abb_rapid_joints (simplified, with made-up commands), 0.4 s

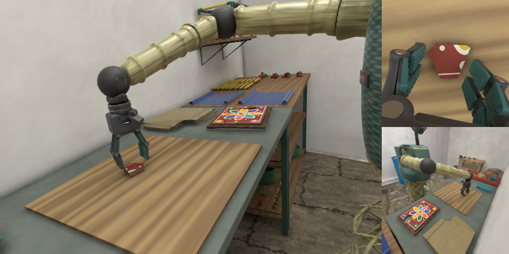R joints 99 18 70 88 99 73 -79, 784 62 57, 0 0 -100, 56 83 0, 67. Torso joints 609. Base. Camera 328 579 344, 41 -86 -31, -91 -38 -13
MoveAbsJ [98.8,17.8,70.0,87.8,99.2,73.4,-78.8], v10, fine, tool0;
g_MoveTo 66.6;
Set_torso [608.9];
Set_base [0.0,0.0,0.0];

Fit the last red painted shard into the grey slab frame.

MoveAbsJ [98.1,17.7,69.5,87.6,98.6,72.7,-78.7], v40, fine, tool0;
Set_base [0.1,0.0,0.0];
